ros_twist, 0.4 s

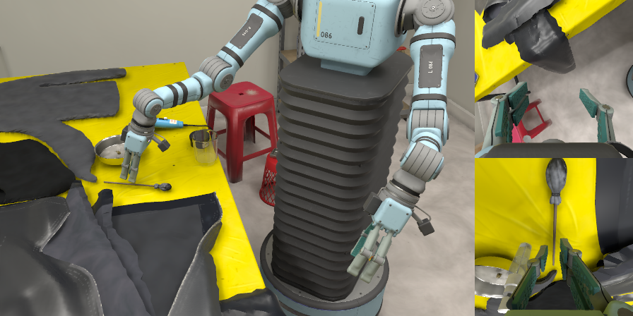R 525 -428 47, 17 -28 -95, 93 37 6, 21. L 585 257 110, 46 -24 -85, -87 -32 -38, 90. Camera 1240 391 758, -71 -45 -54, -53 85 -1

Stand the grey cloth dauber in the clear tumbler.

right_twist: {linear: {x: 0.007, y: 0.006, z: -0.061}, angular: {x: -0.05, y: 0.13, z: -0.01}}
right_gripper: {position: 0.021}
left_twist: {linear: {x: 0.000, y: 0.000, z: 0.000}, angular: {x: 0.00, y: 0.00, z: 0.00}}
left_gripper: {position: 0.090}
